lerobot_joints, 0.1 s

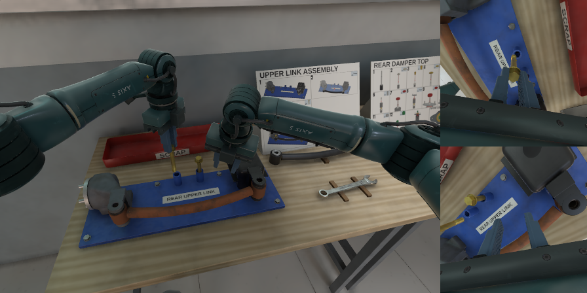R joints 74 34 -74 101 -114 88 91, 510 -112 146, 27 8 -96, -43 -88 -19, 36. L joints 88 1 -83 46 -96 95 101, 586 23 175, -1 2 -100, 83 -55 -2, 16. Torso joints 399. Base. Head -11 39. Camera 114 -17 538, 76 -15 -63, -20 -98 0
{"right_j1.pos": 73.9, "right_j2.pos": 34.1, "right_j3.pos": -74.4, "right_j4.pos": 101.1, "right_j5.pos": -113.8, "right_j6.pos": 87.9, "right_j7.pos": 90.7, "right_grip.pos": 33, "left_j1.pos": 88.1, "left_j2.pos": 1.1, "left_j3.pos": -83.1, "left_j4.pos": 45.9, "left_j5.pos": -96.4, "left_j6.pos": 94.7, "left_j7.pos": 100.9, "left_grip.pos": 15, "t1.pos": 398.6, "forward.pos": 0.0, "left.pos": 0.0, "turn_left.pos": 0.0, "pan.pos": -11.5, "tilt.pos": 38.9}

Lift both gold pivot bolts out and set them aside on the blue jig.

{"right_j1.pos": 69.4, "right_j2.pos": 38.8, "right_j3.pos": -72.5, "right_j4.pos": 108.7, "right_j5.pos": -118.3, "right_j6.pos": 86.6, "right_j7.pos": 109.3, "right_grip.pos": 33, "left_j1.pos": 87.8, "left_j2.pos": -0.3, "left_j3.pos": -83.3, "left_j4.pos": 43.4, "left_j5.pos": -96.8, "left_j6.pos": 93.8, "left_j7.pos": 99.8, "left_grip.pos": 0, "t1.pos": 398.7, "forward.pos": 0.0, "left.pos": 0.0, "turn_left.pos": 0.0, "pan.pos": -11.4, "tilt.pos": 38.9}
